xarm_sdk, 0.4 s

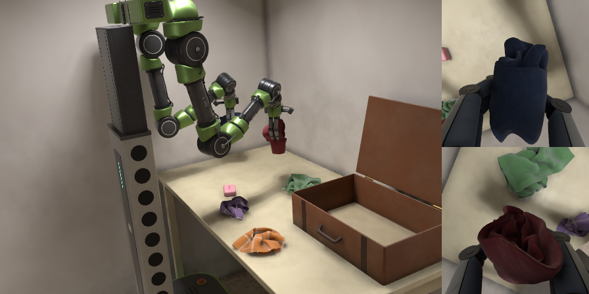R 507 -84 237, 0 1 -100, -72 -69 0, 15, tips 0 -16 145, 12 15 146, -12 16 146. L 451 239 232, 2 0 -100, 55 84 1, 17, tips 0 16 145, 12 -18 147, -12 -17 146. Base. Camera -458 -1692 815, 38 87 -31, 90 -42 -9
right.set_servo_cartesian([507.2, -83.7, 236.7, -179.8, 0.3, -46.1])
right.set_gripper_position(98)
right.move_thumb(0.0, -16.0, 144.5)
right.move_index(11.5, 15.3, 145.9)
right.move_middle(-11.5, 16.1, 145.8)
left.set_servo_cartesian([450.7, 239.4, 232.5, 179.4, 0.9, 146.9])
left.set_gripper_position(111)
left.move_thumb(0.0, 16.5, 145.1)
left.move_index(11.5, -17.6, 146.5)
left.move_middle(-11.5, -16.6, 146.5)
base.move(0.0, 0.0, 0.0)

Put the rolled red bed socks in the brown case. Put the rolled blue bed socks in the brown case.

right.set_servo_cartesian([501.5, -132.8, 261.4, -180.1, 0.2, -62.7])
right.set_gripper_position(2)
right.move_thumb(0.0, -11.9, 143.2)
right.move_index(11.5, 12.0, 144.9)
right.move_middle(-11.5, 12.3, 144.6)
left.set_servo_cartesian([476.2, 215.7, 261.9, 179.8, -0.1, 132.2])
left.set_gripper_position(10)
left.move_thumb(0.0, 11.2, 143.5)
left.move_index(11.5, -12.6, 144.5)
left.move_middle(-11.5, -11.7, 145.0)
base.move(0.1, 0.1, 0.0)
